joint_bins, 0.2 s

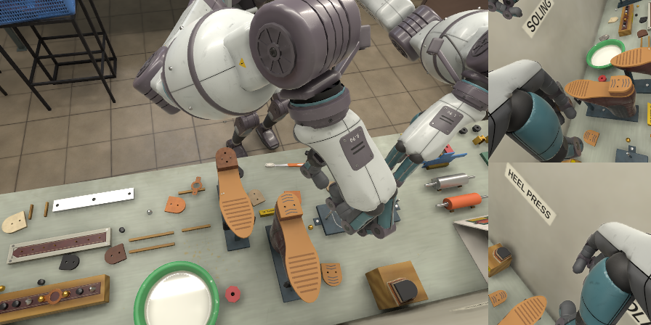R joints 119 48 -42 73 63 -98 10, 855 -458 504, 0 0 -100, 100 5 0, 30, tips 24 24 133, 24 93 135, 9 54 92. L joints 115 -4 -45 58 72 -89 -19, 833 -235 395, -1 0 -100, -29 96 0, 31, tips 22 -32 153, 29 -83 155, 5 -84 154. Torso joints 406. Base. Camera 922 -674 909, -42 29 -86, 52 85 3

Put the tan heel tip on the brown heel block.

128 128 128 128 128 128 128 63 128 128 128 128 128 128 128 128 128 128 128 128 128 128 128 128 65 128 128 128 128 128 128 128 128 128 128 129 123 132
